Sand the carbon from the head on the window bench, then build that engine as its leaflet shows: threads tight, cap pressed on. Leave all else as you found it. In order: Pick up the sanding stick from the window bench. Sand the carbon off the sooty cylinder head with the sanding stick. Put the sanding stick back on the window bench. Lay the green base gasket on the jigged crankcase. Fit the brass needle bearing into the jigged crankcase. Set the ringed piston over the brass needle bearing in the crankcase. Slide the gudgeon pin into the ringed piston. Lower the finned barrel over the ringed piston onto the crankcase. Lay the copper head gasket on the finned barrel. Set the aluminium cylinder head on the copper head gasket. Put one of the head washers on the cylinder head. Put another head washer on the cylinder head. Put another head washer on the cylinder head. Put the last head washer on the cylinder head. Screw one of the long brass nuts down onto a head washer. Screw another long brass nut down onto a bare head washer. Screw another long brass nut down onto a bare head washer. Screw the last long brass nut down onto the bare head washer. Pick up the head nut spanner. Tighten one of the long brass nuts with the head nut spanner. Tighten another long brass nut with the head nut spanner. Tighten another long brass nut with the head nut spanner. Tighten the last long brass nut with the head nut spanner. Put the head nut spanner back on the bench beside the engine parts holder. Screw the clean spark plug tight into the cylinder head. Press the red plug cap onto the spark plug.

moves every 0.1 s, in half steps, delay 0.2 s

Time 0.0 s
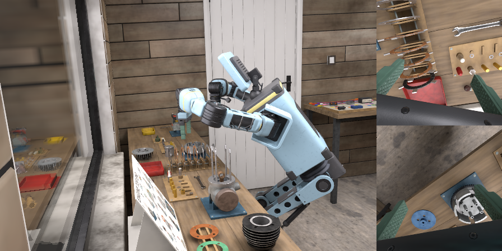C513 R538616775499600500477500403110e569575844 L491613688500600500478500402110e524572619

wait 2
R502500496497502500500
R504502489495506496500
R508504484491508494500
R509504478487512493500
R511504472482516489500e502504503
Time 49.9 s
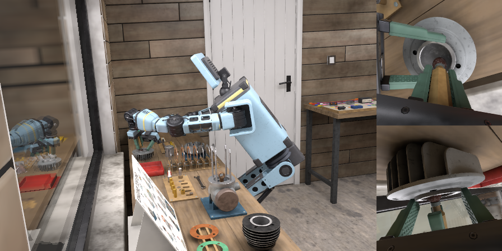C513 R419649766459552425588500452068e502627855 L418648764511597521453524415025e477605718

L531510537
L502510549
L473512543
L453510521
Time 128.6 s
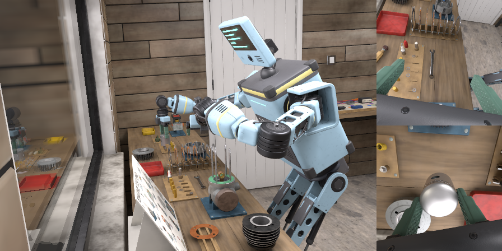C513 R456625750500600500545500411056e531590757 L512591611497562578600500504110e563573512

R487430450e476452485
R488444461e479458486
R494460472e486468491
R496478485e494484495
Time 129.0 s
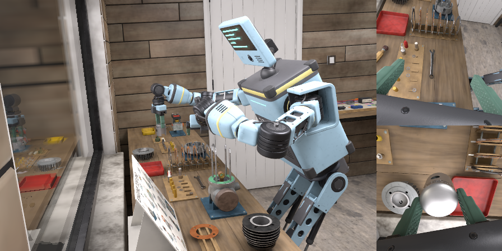C513 R453607737500600500545500411056e524578755 L512590611497562578600500504110e563572512

hold
hold
hold
hold
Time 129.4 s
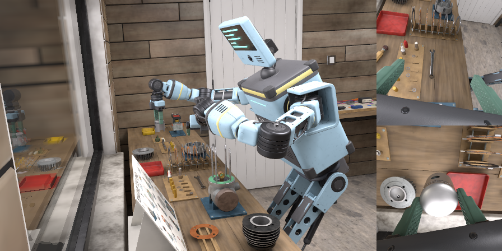C513 R452601734500600500545500411056e522573753 L512590611497562578600500504110e563573512

B499503500
B498507500
B496512500
B495517500
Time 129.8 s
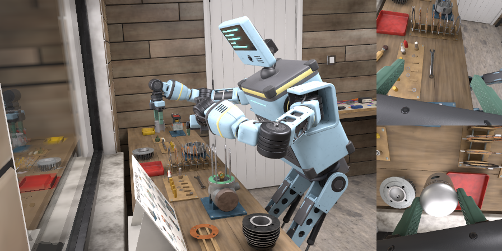C513 R452602733500600500545500411056e522573753 L512591611497562578600500504110e563573512

B494521500
B493525500
B491529500
B490532499
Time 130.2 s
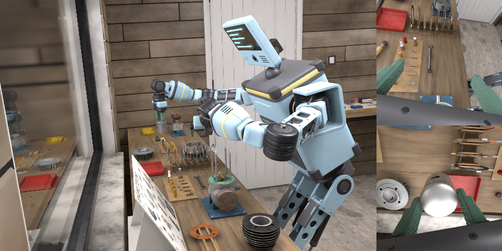C513 R456602726500600500545500411056e526574746 L516591603497562578600500504110e567573505

B490533499
B490535500
B489536500
B489537500
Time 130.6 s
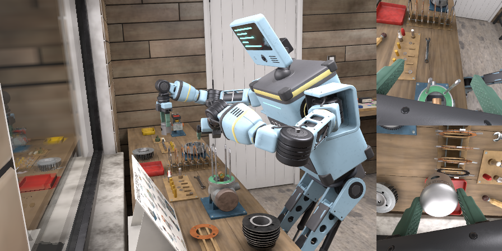C513 R464601713500600500545500411056e533574734 L523590590497562578600500504110e573573493

B489536500
B489535499
B490533499
B491531500
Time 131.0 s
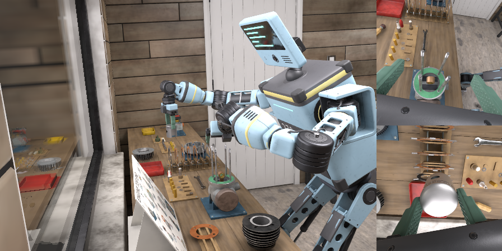C513 R472601698500600500545500411056e541574719 L531591575497562578600500504110e582573478

B492528500
B493524500
B494520500
B495516500
